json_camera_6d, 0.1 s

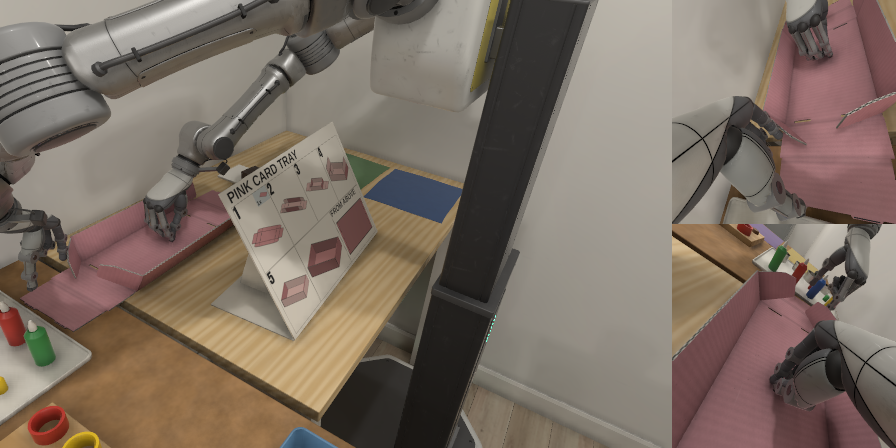R -388 23 1045, -11 86 50, -60 34 -73, 0, tips 19 49 132, 26 55 135, 6 50 134, -11 55 131. L -543 83 844, -7 89 45, 5 46 -89, 57, tips 10 -1 134, 16 -101 135, 7 -47 80, -11 -44 71. Base. Camera 630, 7 -84 -54
{"right": {"position": [-0.388, 0.023, 1.045], "rotation": [0.796, 0.373, -0.477, -0.596, 0.344, -0.725], "gripper": 0.000, "thumb": [0.019, 0.049, 0.132], "index": [0.026, 0.055, 0.135], "middle": [0.006, 0.050, 0.134], "ring": [-0.011, 0.055, 0.131]}, "left": {"position": [-0.543, 0.083, 0.844], "rotation": [0.996, 0.041, 0.080, 0.052, 0.457, -0.888], "gripper": 0.057, "thumb": [0.010, -0.001, 0.134], "index": [0.016, -0.101, 0.135], "middle": [0.007, -0.047, 0.080], "ring": [-0.011, -0.044, 0.071]}, "base": [0.000, 0.000, 0.000]}

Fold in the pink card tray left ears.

{"right": {"position": [-0.385, 0.028, 1.049], "rotation": [0.796, 0.373, -0.476, -0.596, 0.352, -0.721], "gripper": 0.000, "thumb": [0.021, 0.058, 0.128], "index": [0.023, 0.046, 0.132], "middle": [0.006, 0.050, 0.133], "ring": [-0.011, 0.056, 0.131]}, "left": {"position": [-0.529, 0.078, 0.853], "rotation": [0.994, 0.104, -0.035, -0.084, 0.516, -0.852], "gripper": 0.057, "thumb": [0.011, -0.001, 0.134], "index": [0.016, -0.101, 0.135], "middle": [0.007, -0.047, 0.080], "ring": [-0.011, -0.044, 0.071]}, "base": [0.000, 0.000, 0.000]}
